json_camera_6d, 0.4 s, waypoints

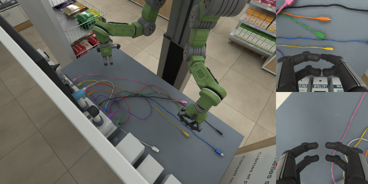R -197 -203 1000, -1 52 86, 20 84 -51, 15, tips 19 -16 130, 18 16 130, -18 16 131, -18 -16 131. L 256 163 764, -13 62 78, 73 59 -35, 0, tips 1 2 146, 18 -12 112, -18 -9 111, -18 10 111. Base. Camera 821, 1 -52 -85
{"right": {"position": [-0.197, -0.203, 1.000], "rotation": [0.980, -0.167, 0.109, 0.199, 0.839, -0.506], "gripper": 0.015, "thumb": [0.019, -0.016, 0.130], "index": [0.018, 0.016, 0.130], "middle": [-0.018, 0.016, 0.131], "ring": [-0.018, -0.016, 0.131]}, "left": {"position": [0.256, 0.163, 0.764], "rotation": [0.672, -0.522, 0.526, 0.730, 0.587, -0.351], "gripper": 0.000, "thumb": [0.001, 0.002, 0.146], "index": [0.018, -0.012, 0.112], "middle": [-0.018, -0.009, 0.111], "ring": [-0.018, 0.010, 0.111]}, "base": [0.000, 0.000, 0.000]}

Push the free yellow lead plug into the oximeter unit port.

{"right": {"position": [-0.197, -0.203, 1.000], "rotation": [0.980, -0.168, 0.109, 0.200, 0.839, -0.506], "gripper": 0.015, "thumb": [0.019, -0.016, 0.130], "index": [0.018, 0.015, 0.130], "middle": [-0.018, 0.016, 0.131], "ring": [-0.018, -0.016, 0.131]}, "left": {"position": [0.257, 0.167, 0.774], "rotation": [0.672, -0.522, 0.526, 0.730, 0.587, -0.350], "gripper": 0.000, "thumb": [0.000, 0.001, 0.146], "index": [0.018, -0.012, 0.108], "middle": [-0.018, -0.011, 0.109], "ring": [-0.018, 0.011, 0.109]}, "base": [0.000, 0.000, 0.000]}
